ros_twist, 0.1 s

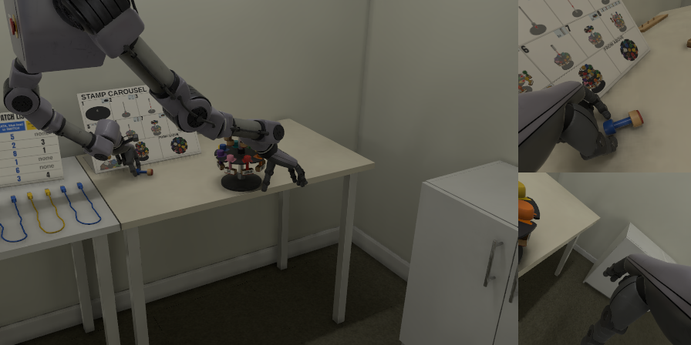R 604 16 890, 0 0 -100, 100 0 0, 96, tips 15 -12 123, 26 105 124, 5 106 125, -16 106 122, -40 102 103. L 283 494 820, 23 -11 -97, -42 -91 0, 18, tips 15 -23 124, 22 -69 126, 5 -44 75, -11 -40 66, -27 -38 59. Base. Camera -206 -1276 1608, 45 80 -41, 87 -49 1

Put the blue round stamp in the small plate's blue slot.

right_twist: {linear: {x: 0.000, y: 0.000, z: 0.000}, angular: {x: 0.00, y: 0.00, z: 0.00}}
right_gripper: {position: 0.096}
right_thumb: {thumb_x: 0.000, thumb_y: 0.000, thumb_z: 0.000}
right_index: {index_x: 0.000, index_y: 0.000, index_z: 0.000}
right_middle: {middle_x: 0.000, middle_y: 0.000, middle_z: 0.000}
right_ring: {ring_x: 0.000, ring_y: 0.000, ring_z: 0.000}
right_little: {little_x: 0.000, little_y: 0.000, little_z: 0.000}
left_twist: {linear: {x: 0.000, y: 0.000, z: 0.000}, angular: {x: 0.00, y: 0.00, z: 0.00}}
left_gripper: {position: 0.018}
left_thumb: {thumb_x: 0.000, thumb_y: 0.000, thumb_z: 0.000}
left_index: {index_x: 0.000, index_y: 0.000, index_z: 0.000}
left_middle: {middle_x: 0.000, middle_y: 0.000, middle_z: 0.000}
left_ring: {ring_x: 0.000, ring_y: 0.000, ring_z: 0.000}
left_little: {little_x: 0.000, little_y: 0.000, little_z: 0.000}
cmd_vel: {linear: {x: 0.000, y: 0.000}, angular: {z: 0.00}}
